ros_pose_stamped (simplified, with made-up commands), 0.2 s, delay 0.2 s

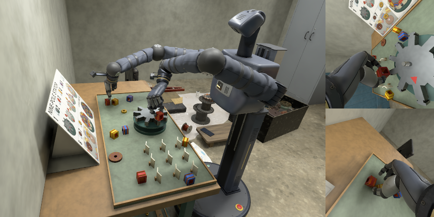R 667 -328 73, 0 0 -100, 4 -100 0, 27, tips 15 18 124, 15 75 125, 6 44 75, -10 40 66, -21 39 60. L 484 28 141, -18 42 -89, -92 -40 0, 14, tips 15 -27 124, 15 -69 125, 6 -45 63, -10 -42 57, -22 -42 51. Base. Camera 795 808 628, -34 -81 -48, -93 34 9
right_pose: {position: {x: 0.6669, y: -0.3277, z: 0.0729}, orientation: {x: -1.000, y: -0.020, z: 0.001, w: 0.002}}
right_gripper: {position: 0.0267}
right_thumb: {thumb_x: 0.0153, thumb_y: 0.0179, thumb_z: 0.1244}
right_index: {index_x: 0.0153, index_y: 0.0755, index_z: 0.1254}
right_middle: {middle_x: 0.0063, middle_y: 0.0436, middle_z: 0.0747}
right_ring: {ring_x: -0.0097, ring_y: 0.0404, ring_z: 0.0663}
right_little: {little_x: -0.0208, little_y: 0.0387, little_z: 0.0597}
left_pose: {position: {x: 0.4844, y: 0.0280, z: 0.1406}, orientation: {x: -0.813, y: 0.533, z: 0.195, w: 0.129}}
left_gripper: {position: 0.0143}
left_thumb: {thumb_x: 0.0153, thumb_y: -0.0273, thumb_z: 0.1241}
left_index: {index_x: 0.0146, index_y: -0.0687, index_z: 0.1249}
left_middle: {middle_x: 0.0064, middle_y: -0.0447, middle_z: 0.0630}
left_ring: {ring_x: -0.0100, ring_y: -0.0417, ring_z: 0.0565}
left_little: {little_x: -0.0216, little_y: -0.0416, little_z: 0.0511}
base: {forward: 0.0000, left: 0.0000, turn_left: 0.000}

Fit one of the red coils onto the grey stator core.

right_pose: {position: {x: 0.6673, y: -0.3272, z: 0.0728}, orientation: {x: -1.000, y: -0.020, z: 0.001, w: 0.002}}
right_gripper: {position: 0.0262}
right_thumb: {thumb_x: 0.0152, thumb_y: 0.0181, thumb_z: 0.1244}
right_index: {index_x: 0.0152, index_y: 0.0748, index_z: 0.1254}
right_middle: {middle_x: 0.0060, middle_y: 0.0437, middle_z: 0.0751}
right_ring: {ring_x: -0.0098, ring_y: 0.0406, ring_z: 0.0662}
right_little: {little_x: -0.0205, little_y: 0.0387, little_z: 0.0597}
left_pose: {position: {x: 0.4419, y: -0.0019, z: 0.1403}, orientation: {x: -0.551, y: 0.801, z: 0.132, w: 0.192}}
left_gripper: {position: 0.0001}
left_thumb: {thumb_x: 0.0168, thumb_y: -0.0461, thumb_z: 0.1186}
left_index: {index_x: 0.0177, index_y: -0.0491, index_z: 0.1192}
left_middle: {middle_x: 0.0064, middle_y: -0.0447, middle_z: 0.0629}
left_ring: {ring_x: -0.0104, ring_y: -0.0415, ring_z: 0.0569}
left_little: {little_x: -0.0212, little_y: -0.0415, little_z: 0.0509}
